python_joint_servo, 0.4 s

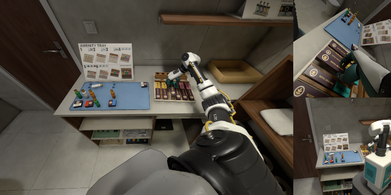R joints 29 57 78 81 -95 -63, 451 -518 72, -2 -10 -100, 52 85 -9, 27, tips 15 27 124, 22 69 127, 3 69 128, -10 40 66, -21 39 60. Torso joints 332. Base. Head -32 47. Camera 81 -48 579, 55 -36 -76, -52 -85 2
arm.servo_j([0.513, 0.989, 1.360, 1.415, -1.659, -1.106])
arm.gripper.move(0.027)
arm.move_thumb(0.015, 0.027, 0.124)
arm.move_index(0.022, 0.069, 0.127)
arm.move_middle(0.003, 0.069, 0.128)
arm.move_ring(-0.010, 0.040, 0.066)
arm.move_little(-0.021, 0.039, 0.060)
torso.move(0.332)
base.move(0.000, 0.000, 0.000)
head.move(-0.551, 0.815)

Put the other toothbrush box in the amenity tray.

arm.servo_j([0.500, 0.959, 1.327, 1.383, -1.636, -1.144])
arm.gripper.move(0.012)
arm.move_thumb(0.015, 0.031, 0.123)
arm.move_index(0.022, 0.068, 0.126)
arm.move_middle(0.002, 0.066, 0.127)
arm.move_ring(-0.010, 0.040, 0.065)
